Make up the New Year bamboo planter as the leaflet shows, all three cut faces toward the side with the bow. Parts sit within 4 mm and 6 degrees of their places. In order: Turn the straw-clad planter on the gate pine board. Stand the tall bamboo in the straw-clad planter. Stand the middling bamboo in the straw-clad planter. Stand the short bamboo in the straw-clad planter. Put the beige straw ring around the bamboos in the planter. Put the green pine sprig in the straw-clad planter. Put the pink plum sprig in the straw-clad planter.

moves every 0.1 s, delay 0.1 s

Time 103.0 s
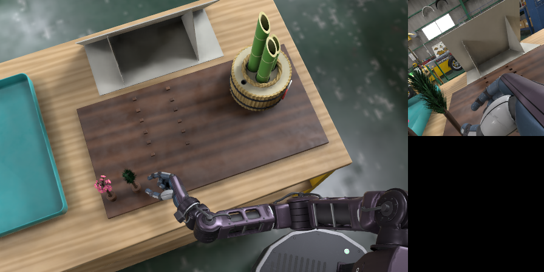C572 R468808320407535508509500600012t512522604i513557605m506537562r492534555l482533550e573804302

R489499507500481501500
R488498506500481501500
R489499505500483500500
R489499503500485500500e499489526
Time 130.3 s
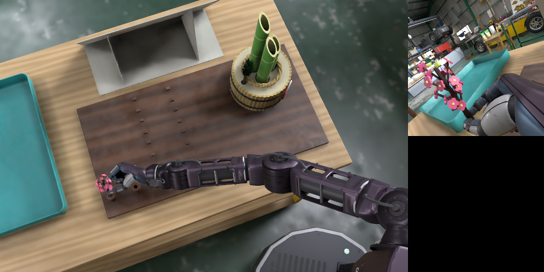C572 R441808317424531443440501580000t513529604i514547606m505536562r492534556l482533550e554781321

Rt501510496i501491496m500500497r500500497
Rt501510497
Rm500500497r500500498l501500498
Rm500500497r500500498
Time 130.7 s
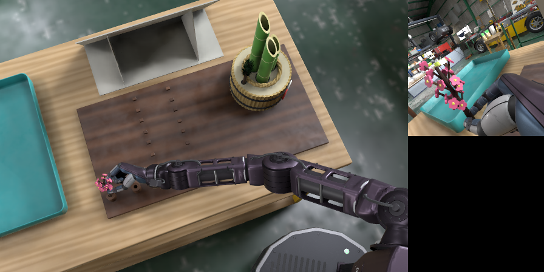C572 R441808317424531443440501580000t513530604i514547605m505537559r492534553l483533548e554781321

Rr500500498l500500498
hold
Rm500500497r500500498l500500498
R501495499
R501486499
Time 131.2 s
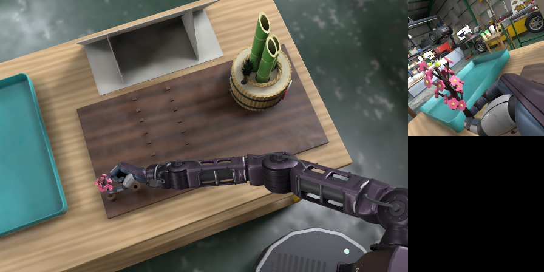C572 R441807317424531443440501580000t513530604i513547605m505537555r492533550l482533545e554781321

R503476500m500500498r500501498l500501498
R506469502501499500500
R513468506501498499500e512484532
R527472513502497498500e524481544
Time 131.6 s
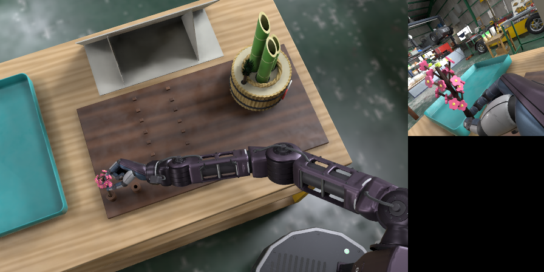C572 R443797318424532443440500580000t513530604i513547605m505537553r492534548l482534544e557777330

R541478520503496496500m500501499r499501499l500501499e535480551
R549481524504496495500e541478550
R551481526504496495500
R551482526504497495500
